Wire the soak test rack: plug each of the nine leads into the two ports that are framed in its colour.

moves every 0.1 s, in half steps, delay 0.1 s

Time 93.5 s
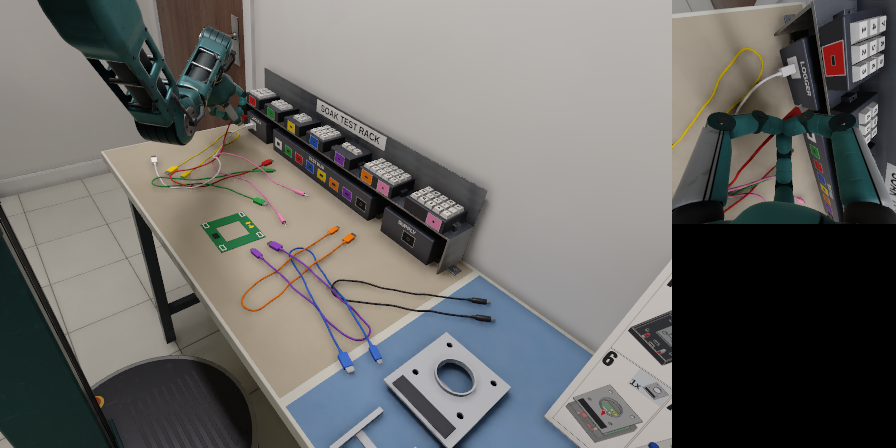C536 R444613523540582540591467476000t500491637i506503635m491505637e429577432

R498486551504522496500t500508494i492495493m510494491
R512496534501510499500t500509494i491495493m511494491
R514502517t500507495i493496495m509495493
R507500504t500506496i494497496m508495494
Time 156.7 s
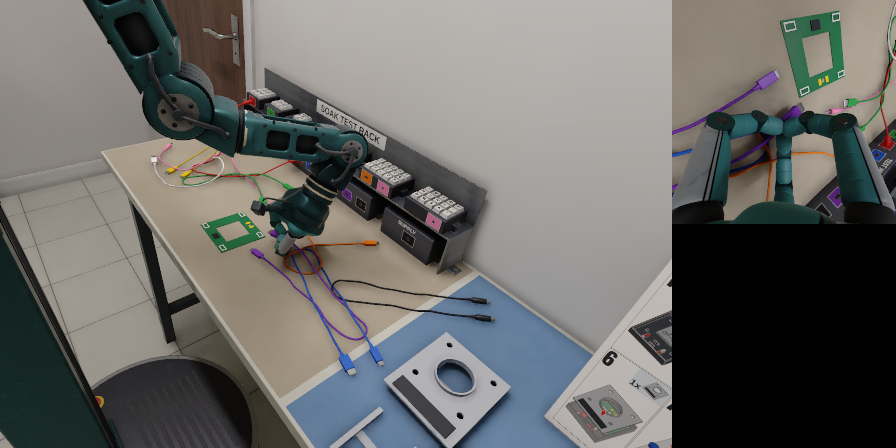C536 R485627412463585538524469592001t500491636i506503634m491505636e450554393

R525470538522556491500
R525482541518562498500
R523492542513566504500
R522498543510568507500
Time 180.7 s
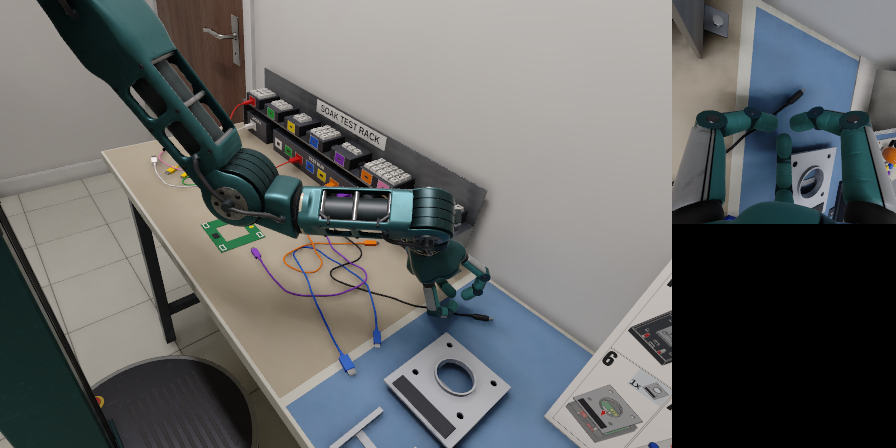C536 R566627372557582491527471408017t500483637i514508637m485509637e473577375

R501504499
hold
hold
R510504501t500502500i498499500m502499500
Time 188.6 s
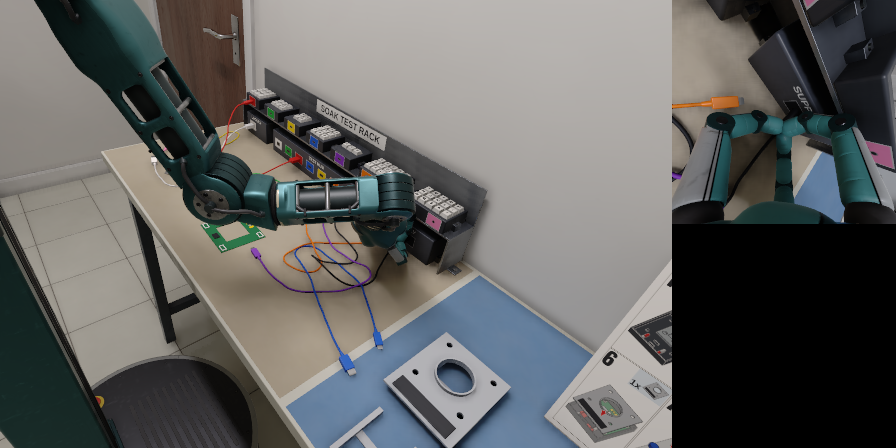C536 R546628412554573542582466453000t500491637i505503635m491505637e463584384

Rt500507495i494497495m509495493
Rt500508494i493496494m510494492
Rm511494491
R494502494t500505496i496498496m508496494
R493502493t500499498i503502499m501500497
R489500492t500494499i508505501m495503499
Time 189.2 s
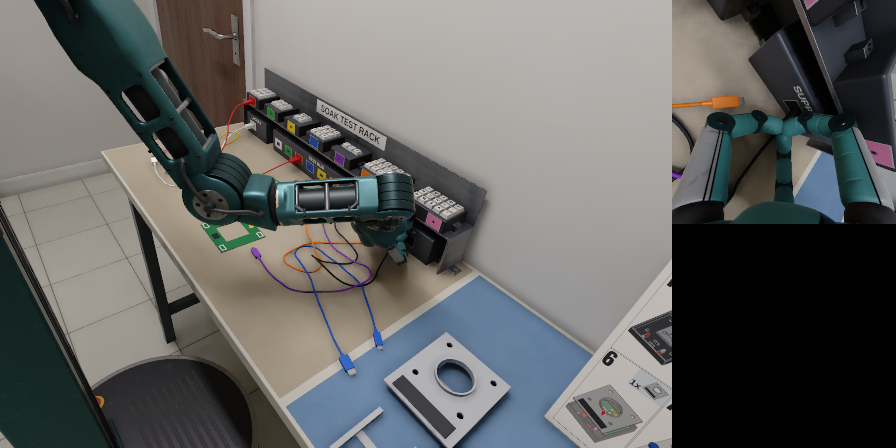C536 R545628412555573542582466453000t500490637i505503635m491505637e463584384

R487500490t500493500i509505502m494504500
R486496489
R483492486
R470480477
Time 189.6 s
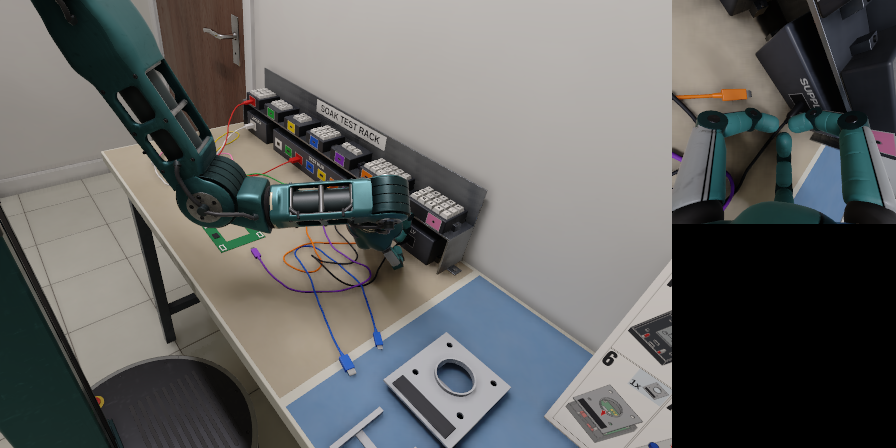C536 R543627410554573542582466453015t500484636i513508636m486508636e460585383

R464472471
R476480482
hold
hold
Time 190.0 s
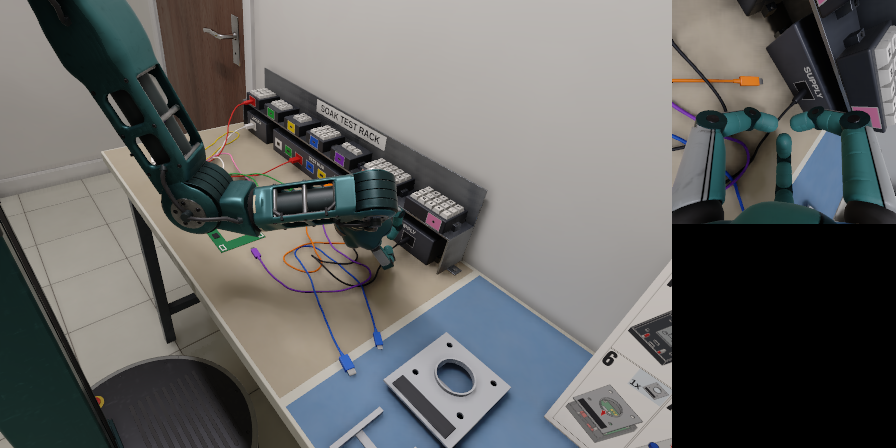C536 R537623405554573541581466453017t500483636i515508637m485508636e456587382

R501502501
hold
hold
R500496500
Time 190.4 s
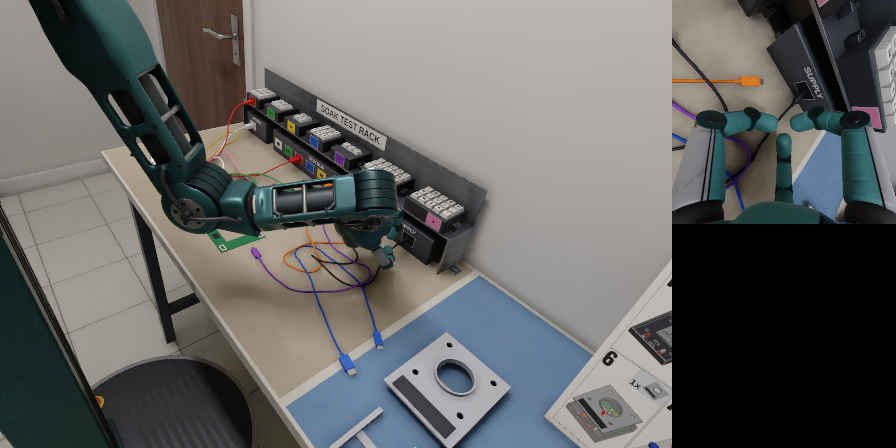C536 R537623406554573542582466453017t500483636i515508637m485508636e456587382

R500488500e500490500
R500474500e500474500
R500462500e500462500
R500452500e501458499
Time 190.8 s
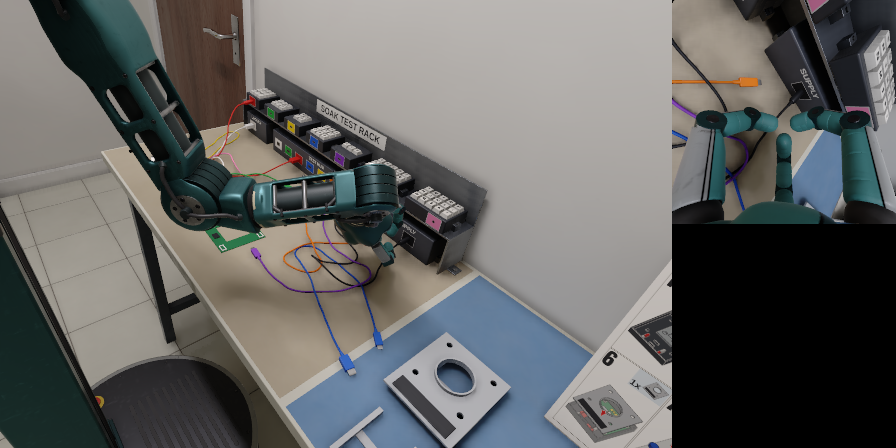C536 R537620406554573542582466453017t500483636i515508637m485508636e456585382

R500450500e503458500
R500454500e501458499
R500456500e500458500
R500458500e500458500
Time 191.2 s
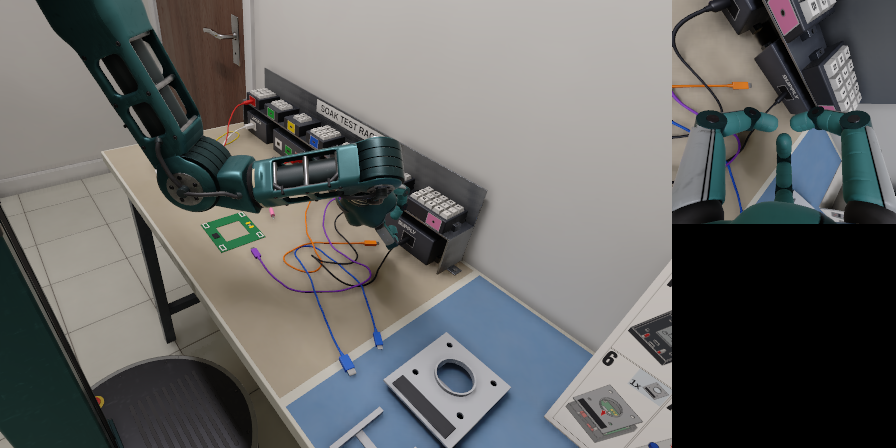C536 R537610405554573542582466453017t500483636i515508637m485508636e456576382

R500460500e500458500
R500462500e500458500
R500460500e500458500
R500458500e500458500
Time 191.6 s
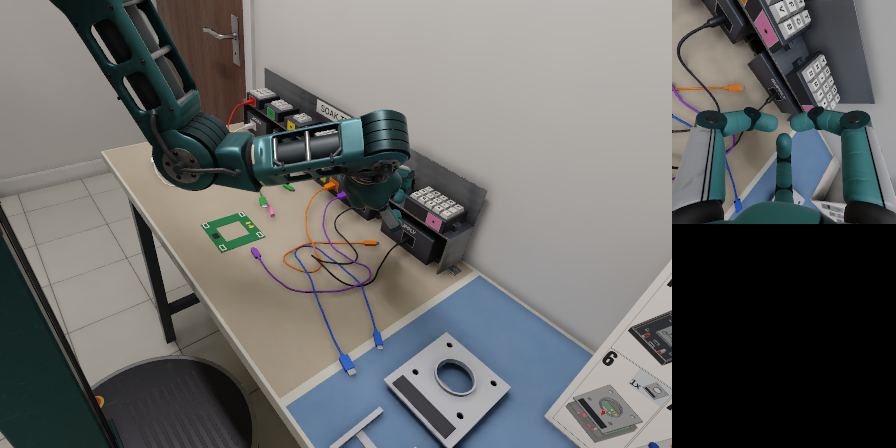C536 R537601405554573542582466453017t500483636i515508637m485508636e456566382

R500458500e500458500
R500460500e500458500
R500468500e497460500
R500480500e497470500
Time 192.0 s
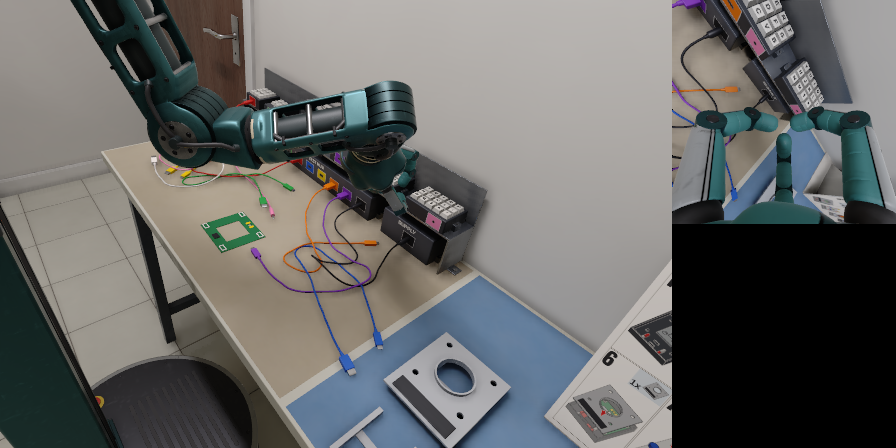C536 R537592405554573542582466453017t500483636i515508637m485508636e456557382

hold
hold
hold
hold
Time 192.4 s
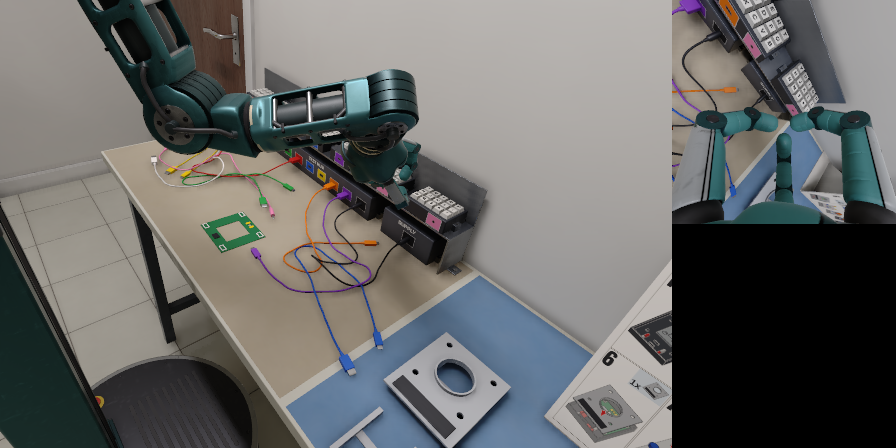C536 R537589405554573542582466453017t500483636i515508637m485508636e456553382

R489524509499510504500
R478550517497522509500
R467574526495530514500
R460588531493536516500
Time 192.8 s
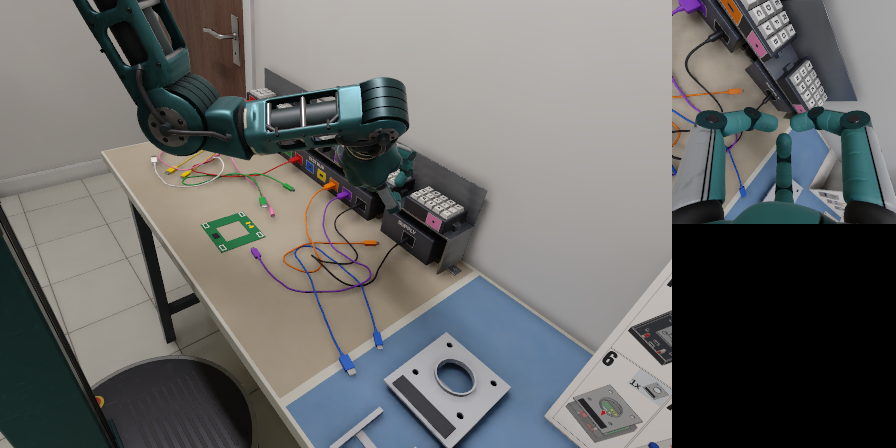C536 R535595407555575537579468447017t500483636i515508637m485508636e452555383

R457596533492538517500
R458596532492538517500
R464584526495534514500
R468570522496528513500
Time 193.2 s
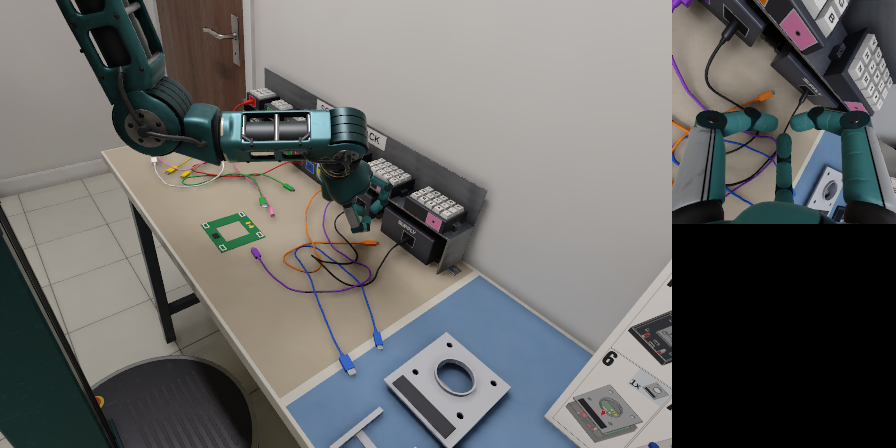C536 R526615413552584517565474429017t500483636i515508637m485508636e442558387

R478552517497522509500
R483536512499516507500
R490518507
R497506503
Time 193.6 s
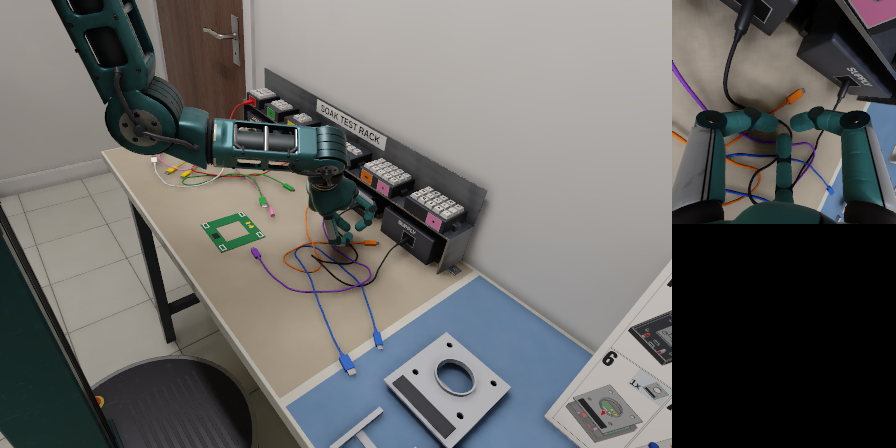C536 R521628417548588506554476419017t500483636i515508637m485508636e439558389

hold
hold
hold
hold
R511502503500496500500t500498500i502501500m498501500
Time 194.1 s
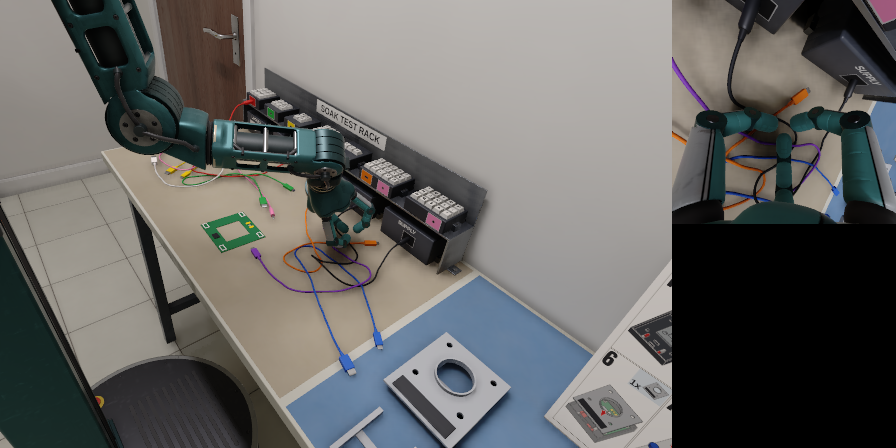C536 R520628417547588506553477419017t500483636i515508637m485508636e439558389

R523506505499494499500
R535514506499490499500
R544516509500486497500
R541516509500486497500
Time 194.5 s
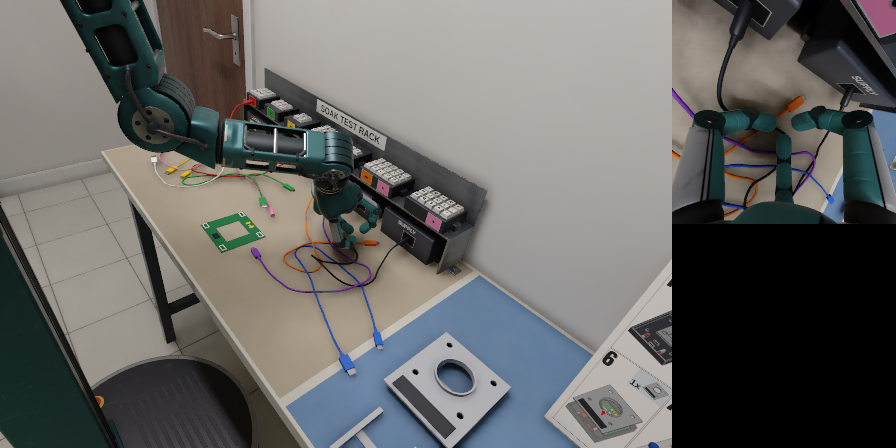C536 R525630418548588508557476421021t500482636i516509637m484509637e445557390

R534514508499490499500
R518514504500494500500
R504516501
R493512499500510500500
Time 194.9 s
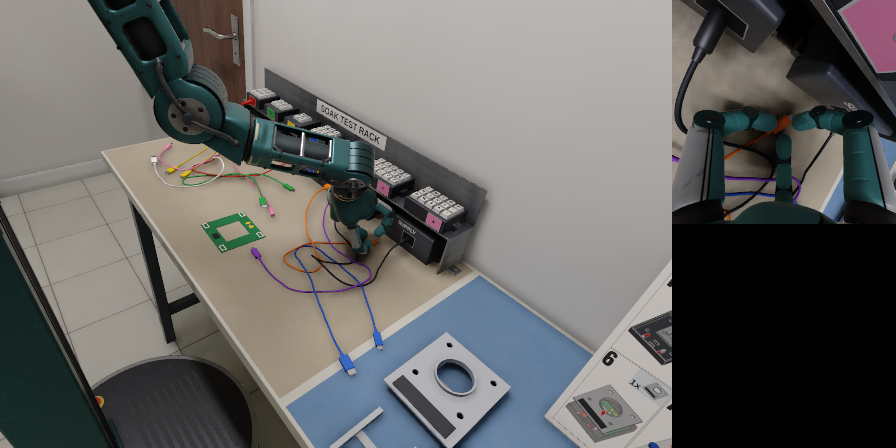C536 R532633420548587511563475426021t500482636i516509637m484509637e455554391

R487504499500520500500
R479502499500522500500
R480502498500522500500
R493502499500514500500
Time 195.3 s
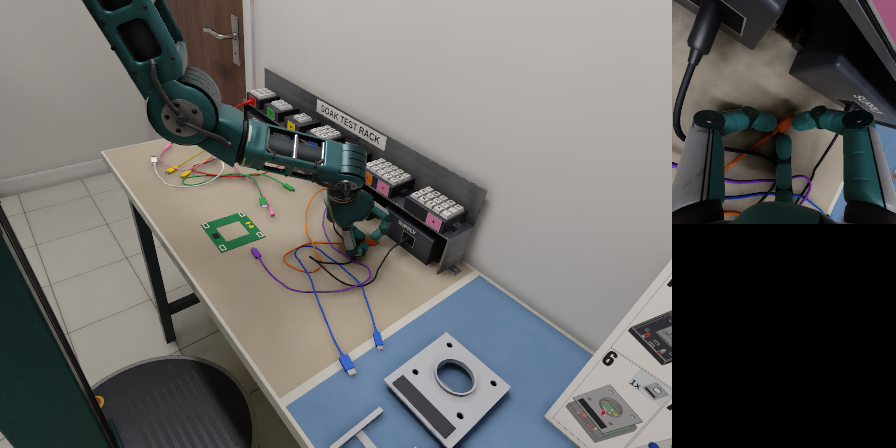C536 R530635419549587506554475420021t500482636i516509637m484509636e451555391

R506502500
Rt500499501
hold
hold
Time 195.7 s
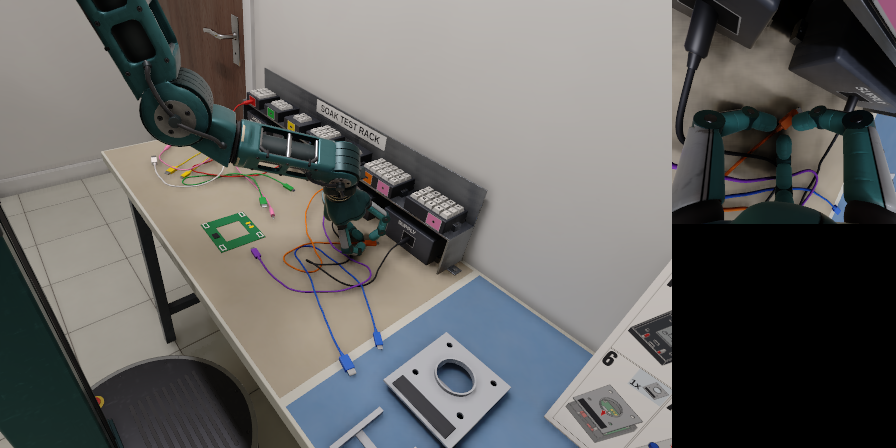C536 R529635419549587503549475417021t500482636i516509637m484509636e450556391

hold
Rt500505501i496497500m504498501
R503504500
Rt500505500i495497500m504498500
Rt500505500i495497500m504497500
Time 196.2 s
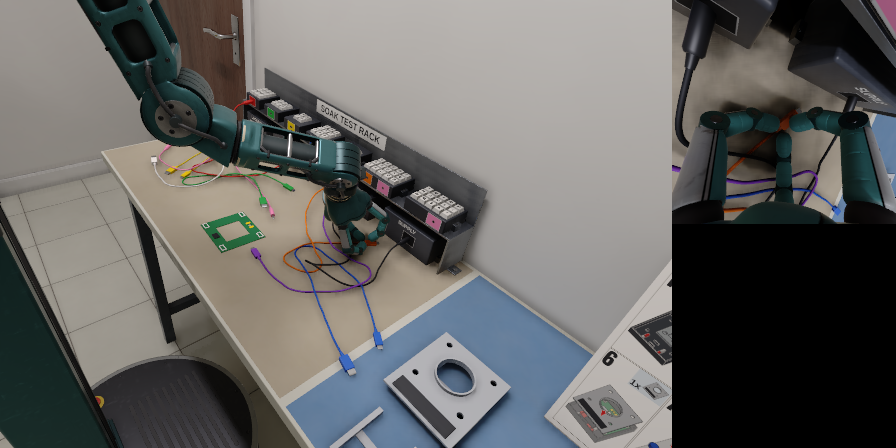C536 R529635419549587503549475417013t500486637i513508637m487508637e450556391

Rt500505500i495497500m504497500
Rt500505500i495497500m504497500
Rt500505500i495497500m505497500
Rt500501498i498499498m502499498
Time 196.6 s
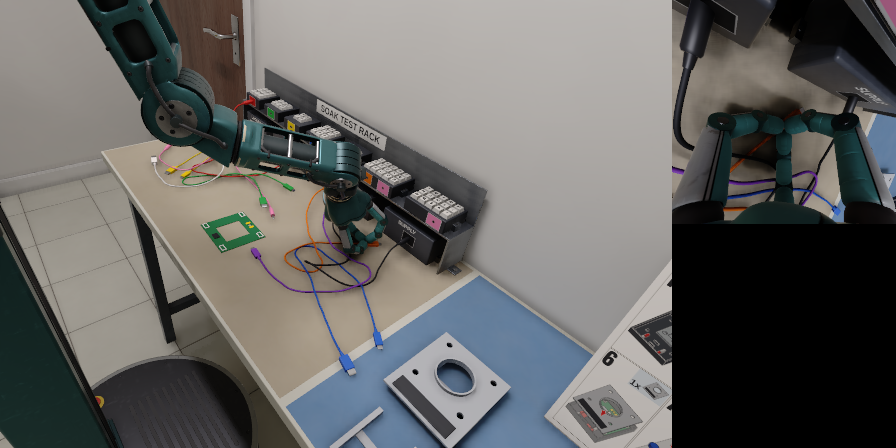C536 R530635419549587502549475417004t500491638i508505637m490506637e450556391

Rt500504495i495497495m506496494
Rt500507493i492495492m510494491
Rt500508494i491495493m510494492
hold
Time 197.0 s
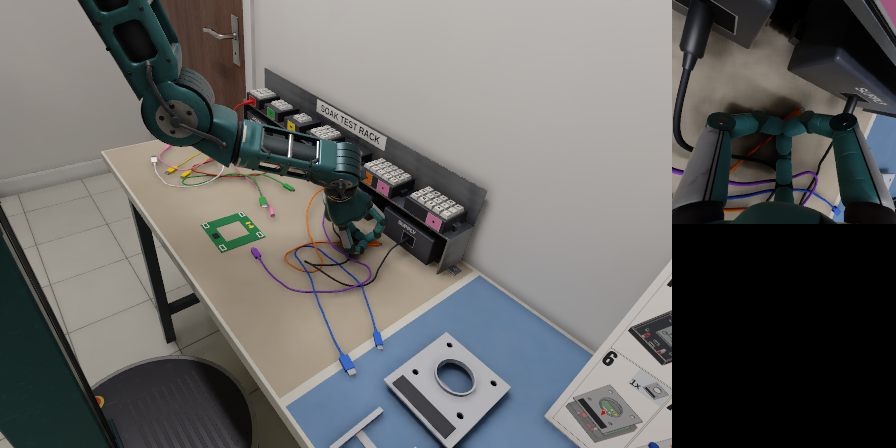C536 R530635419549587503549475417001t500491636i506503635m491505636e450556391

R500494500
R500486500
R500478500t500507495i493496495m509495493
R500476500t500506496i495497496m507496495
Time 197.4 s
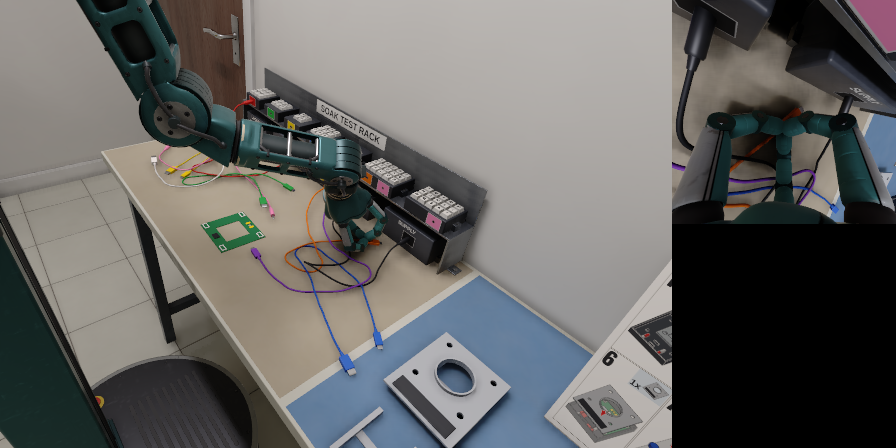C536 R530633419549587503549475417001t500491636i506503635m491505636e449556391

R500478500
R500484500
hold
hold
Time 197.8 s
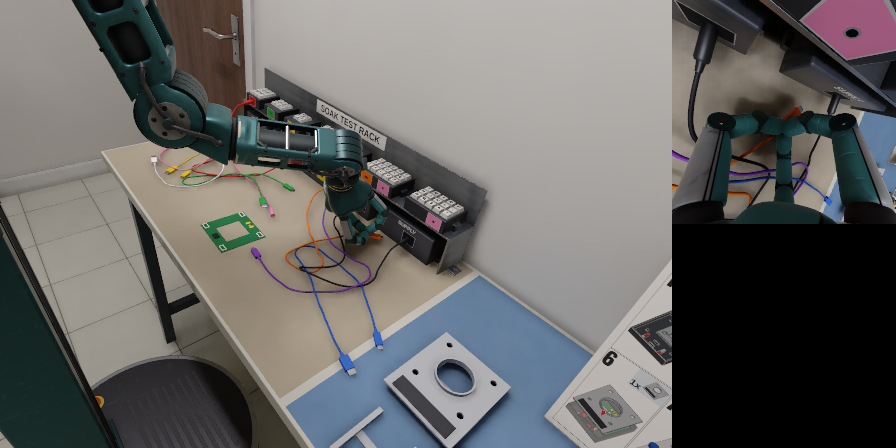C536 R530629419549587503549475417001t500491636i506503635m491505636e447556391

hold
R490484510501488496500
R479464522504476493500
R468450530504464490500
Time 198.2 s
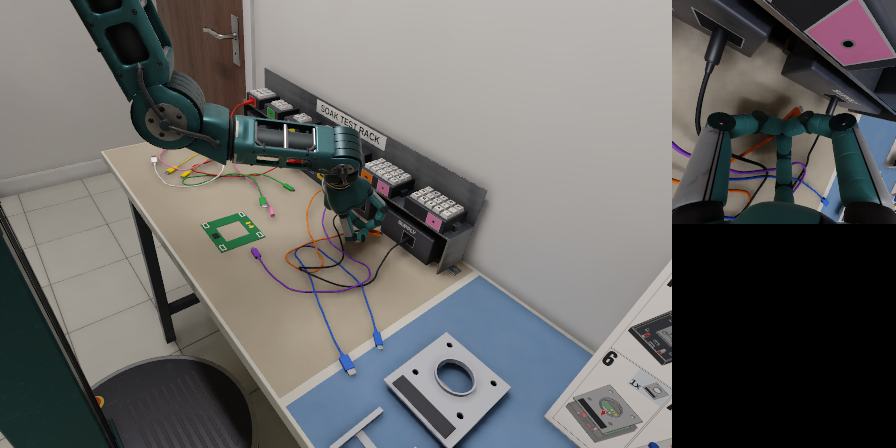C536 R528627421551586506554474419001t500491636i506503635m491505636e446557391

R463444536504454487500i494497495m508496494
R463442539505450486500t500507495i493496494m509495493
R465444542505450486500t500508495i492495494
R473458543504454487500i492495493m510494492
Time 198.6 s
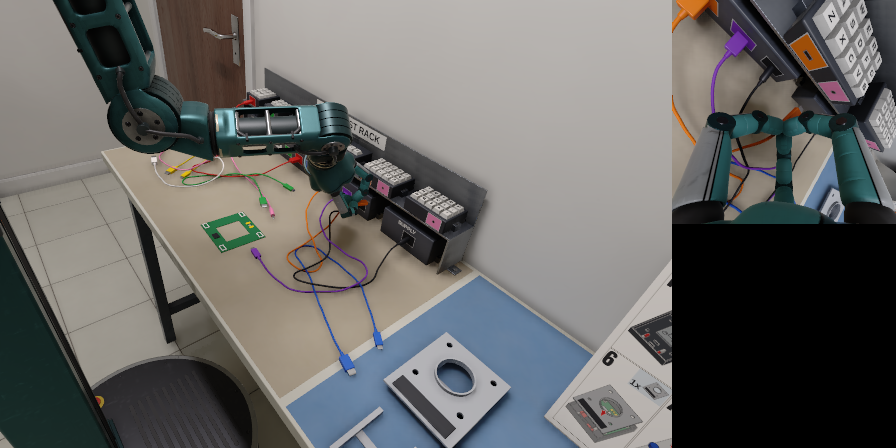C536 R520614429553580527575471440001t500491636i506503635m491505636e439558390

R485472541504462490500
R503486531503478494500t500508494
R515498522501492499500t500506496i494497496m507496495
R513502512
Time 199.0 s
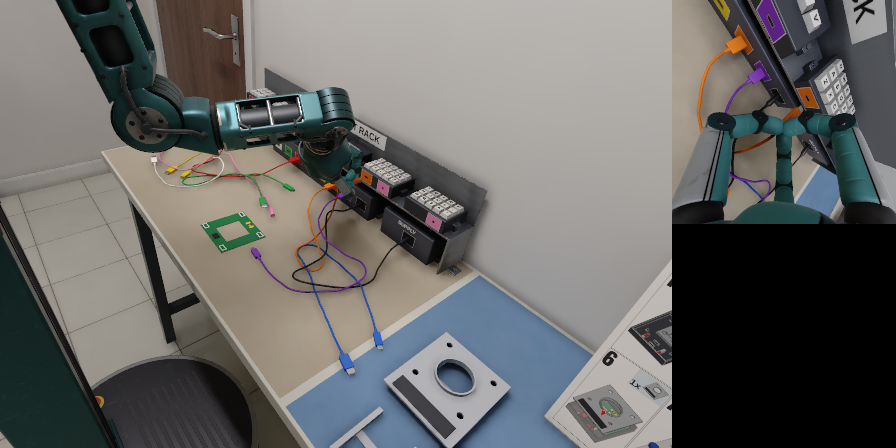C536 R519609437550576541584466458001t500491636i506503635m491505636e440558390

hold
hold
hold
hold
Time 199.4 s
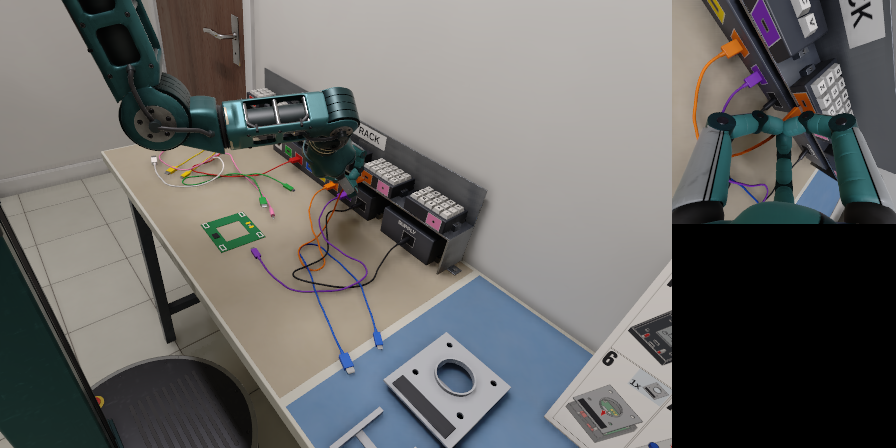C536 R520609438550576541585467458001t500491636i506503635m491505637e442558391

R501502501499502499500
R503504506500502497500
R504502507500502497500
R506500506
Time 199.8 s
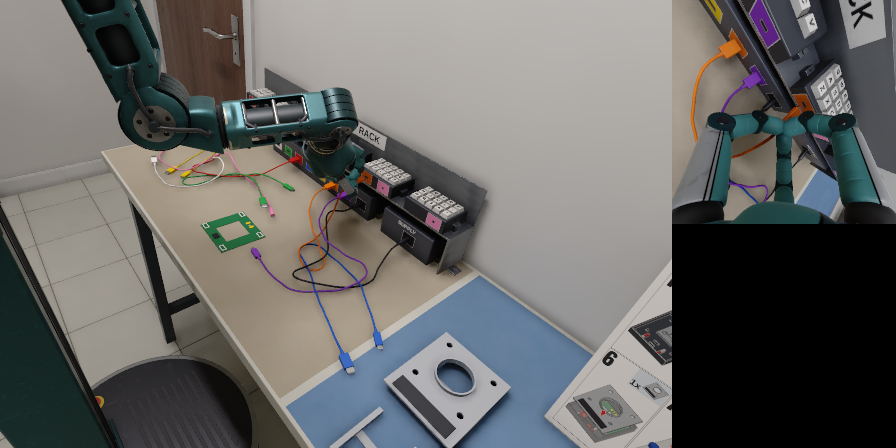C536 R520610439551576541584466457001t500491636i506503635m491505637e442558391

R507500504
R506500503
hold
R503500503t500507496m508495494
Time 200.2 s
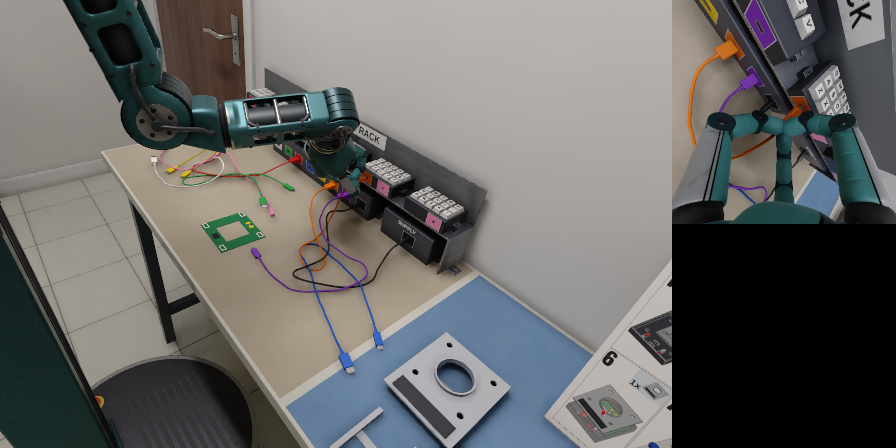C536 R521610440552575540583465457001t500491636i506503635m491505637e442558391

Rt500507495i493496494m509495493
Rt500508494i492495493m510494492
Rt500509494
R509498505
R513498510
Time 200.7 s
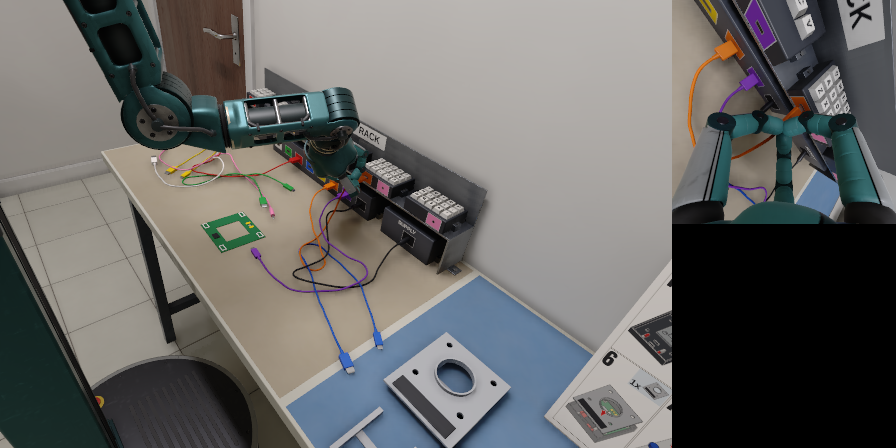C536 R521610440552575540583465457000t500491636i506503635m491505637e442558392

R517496514
R520496517
R524496518
R524498518
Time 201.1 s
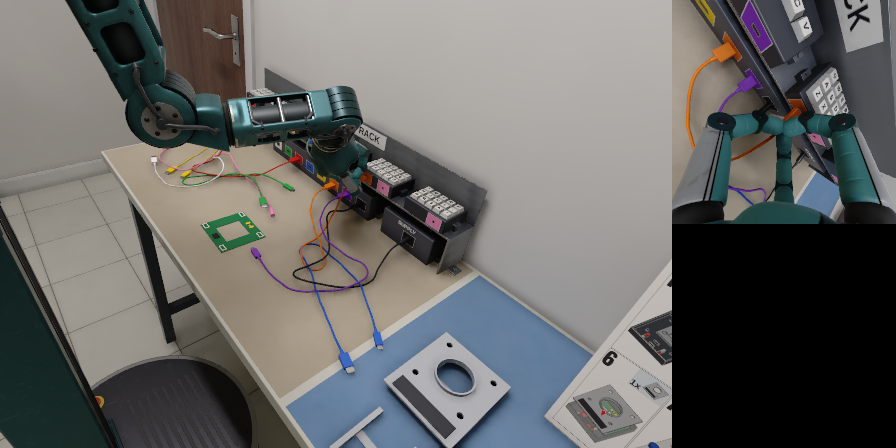C536 R522609441552576540584466457001t500491636i506503635m491505637e445557392

R524496518
R523498516
R516500510
R506500503
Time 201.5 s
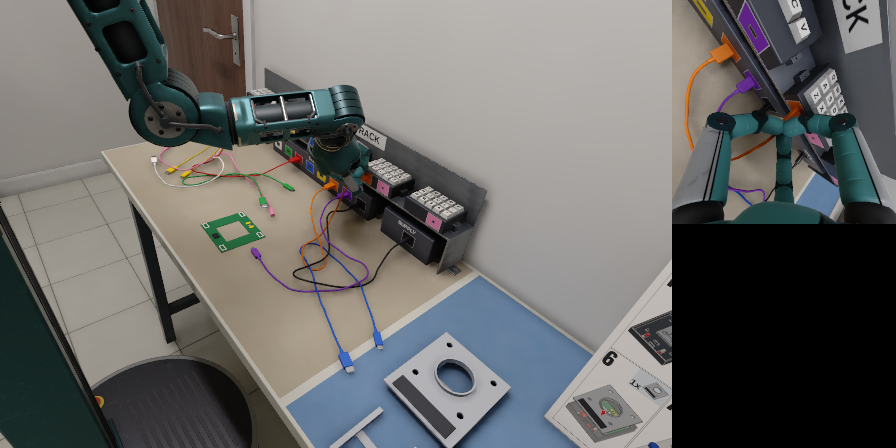C536 R523609441551576540584466457001t500491636i506503635m491505636e446557393

R500502500
R496502496
hold
R496502496t500507495i493496494m509495493
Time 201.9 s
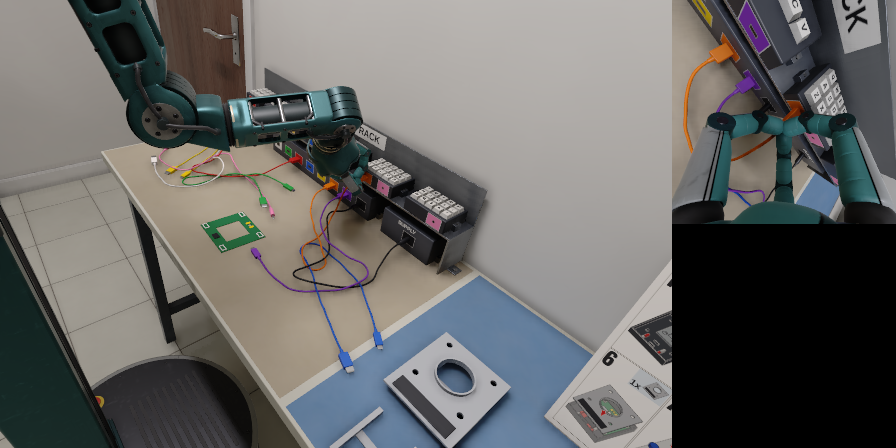C536 R522609441552575540583465457001t500491636i506503635m491505637e444557392

Rt500508495i492495494m510494492
Rt500509494i491495493
hold
R496500496t500505496i495497496m507496494
R494500494t500498498i503502499m500500497
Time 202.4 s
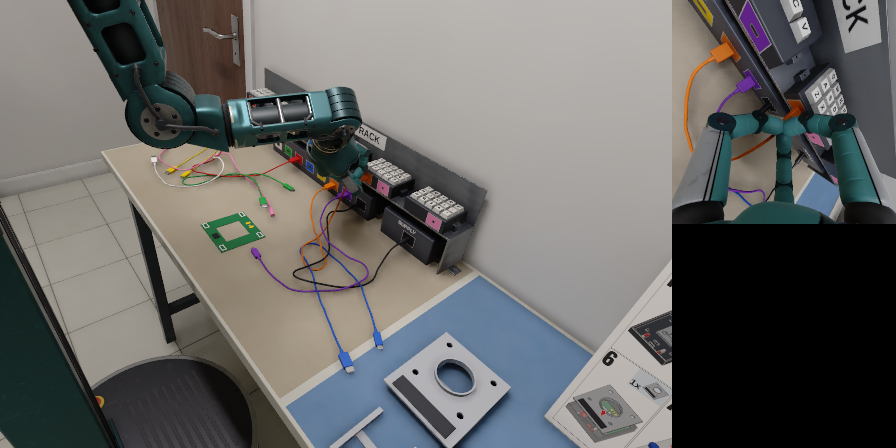C536 R522609441552575540583465457000t500491637i506503635m491505637e443557392

R490502493t500493500i508505501m495503500
R487500490t500492500i508505501m494504500
R484496488
R481490485
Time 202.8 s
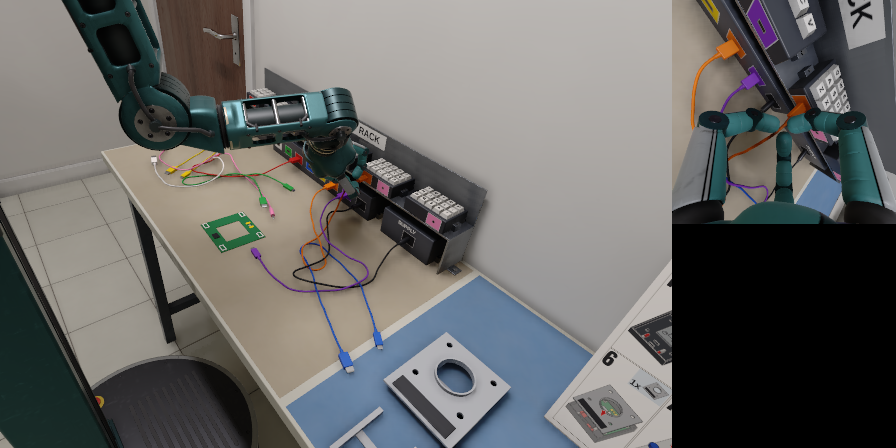C536 R520609439552575540583465457014t500484636i513507636m487508636e442558391

R470478477
R460468470
R471476478
hold
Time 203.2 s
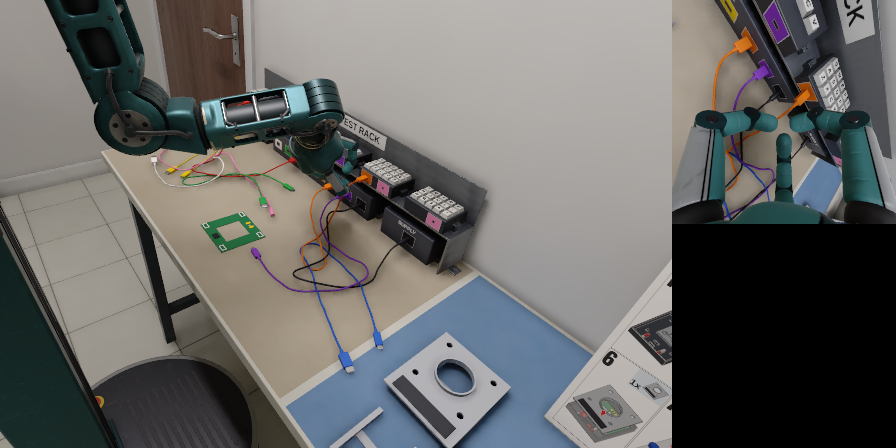C536 R513604434552575540583465457017t500483636i514508636m485508636e435559389

R500500500
hold
hold
hold
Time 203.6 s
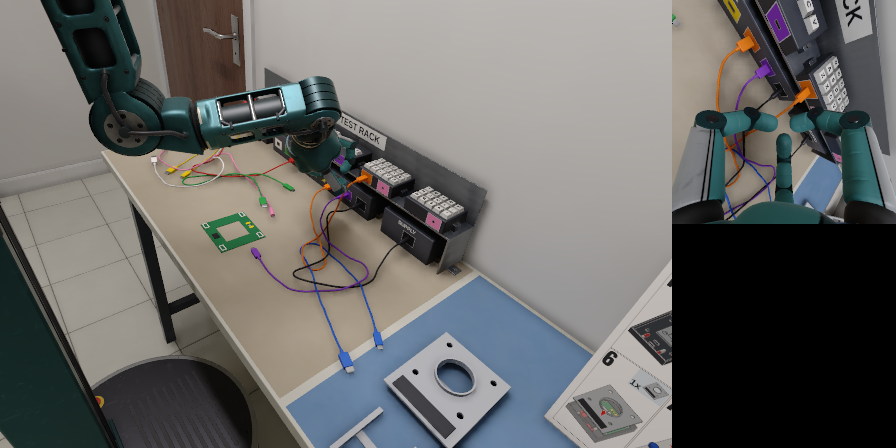C536 R513604433552575540583465457017t500483636i514508636m485508636e433559388

R486500503500514508500
R473502508500528517500
R462502511502542524500
R454502514503552528500
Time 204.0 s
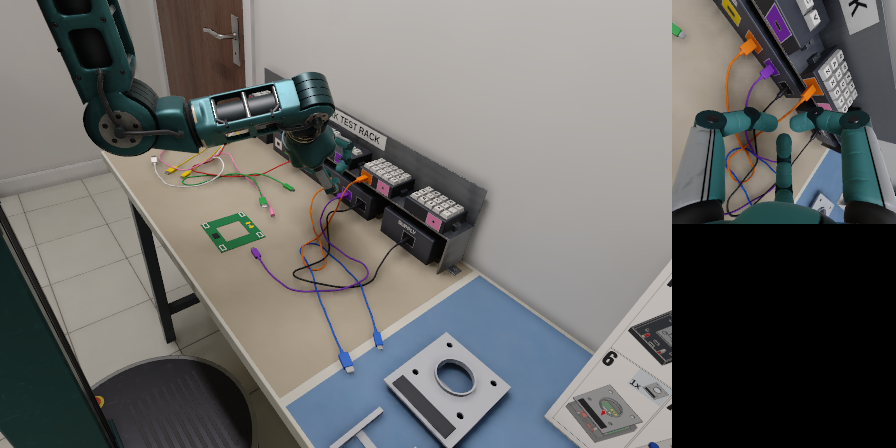C536 R509604434551580533579472446017t500483636i514508636m485508636e432560388

R451500514502554530500
R452502512501554531500
R452502512503556531500
R452506512503556531500
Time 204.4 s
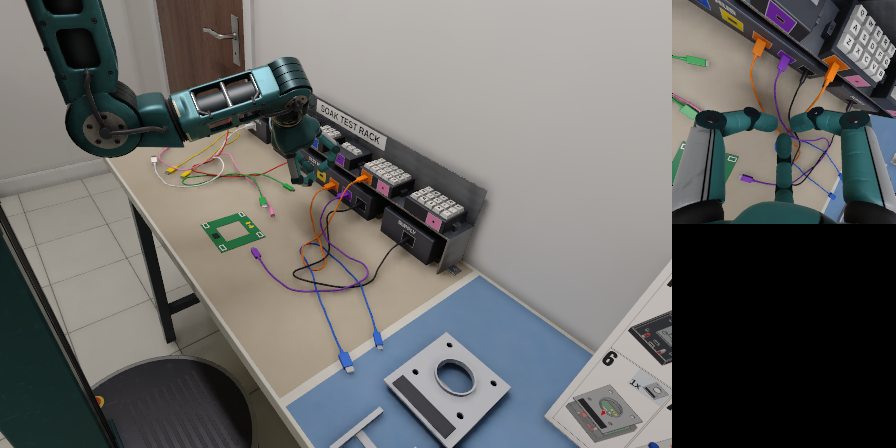C536 R499605437541590515555488417017t500483636i514508636m485508636e425560387

R452518512502556532500
R452536512502556532500
R452558512503556531500
R454574511502554530500
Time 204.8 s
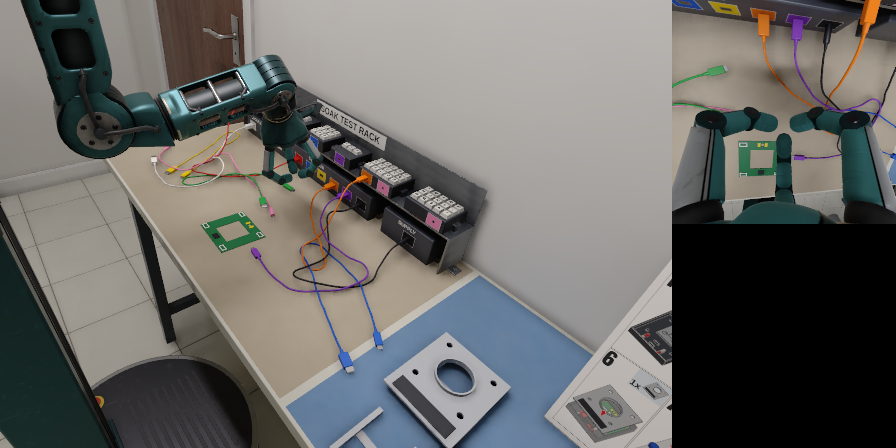C536 R488611439523597503517499402017t500483636i514508636m485508636e422560386

R458574509502548527500
R465562508503540523500
R473546505503532517500
R480532503502522513500
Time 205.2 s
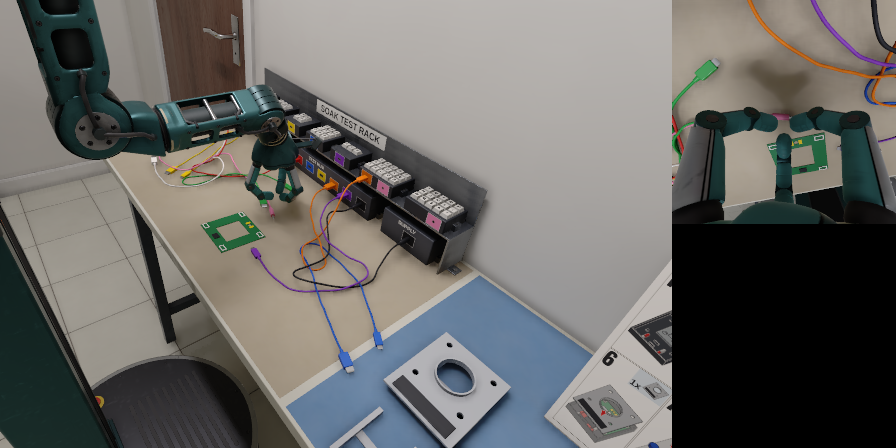C536 R479626441504600500484500401017t500483636i514508636m485508636e421560385

R490516502500512506500
hold
R500500500500500500500
hold
R500502500t500497500i503502500m498501500
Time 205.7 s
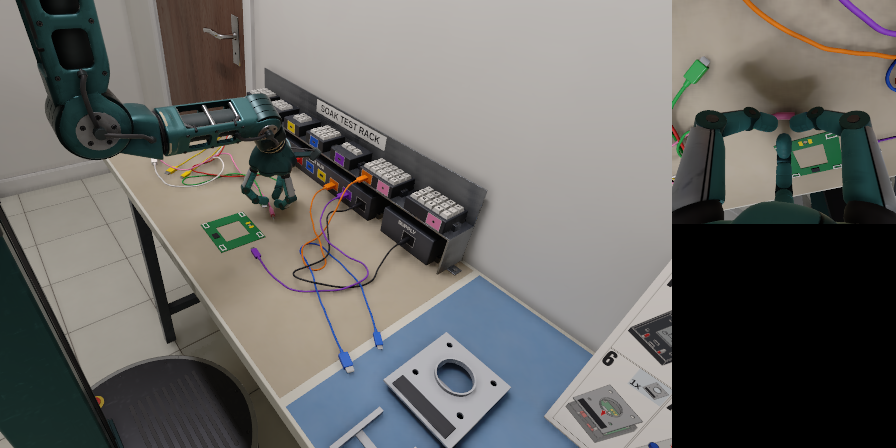C536 R477629441500600500476500403017t500483636i514508636m485508636e421560385

R501514499t500496500i504502500m497502500
R503524497500502500500
R503528497
R501524499
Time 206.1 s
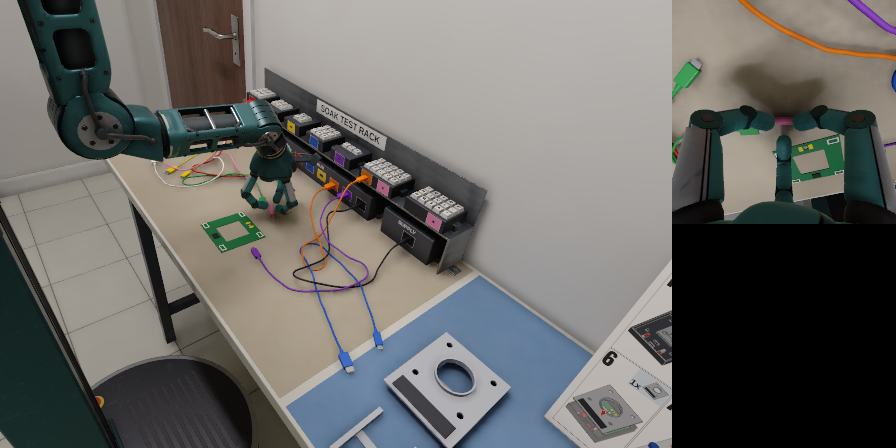C536 R477632441500600500475500403024t500479636i517510636m483510636e422560385

R500520500
R500514500
hold
hold
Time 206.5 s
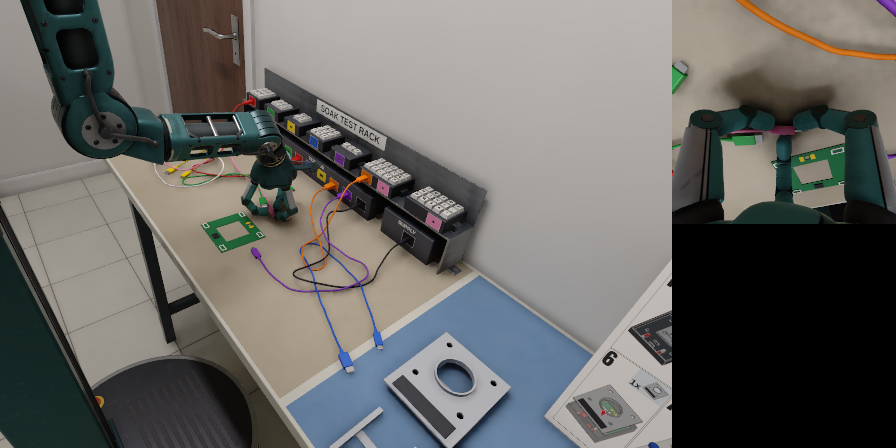C536 R477636441500600500475500403025t500479636i518510636m482510636e422560386

R501500501
hold
Rt500503500i498499500m502499500
R500502500t500505500i496498500m504498500
Rm504498500
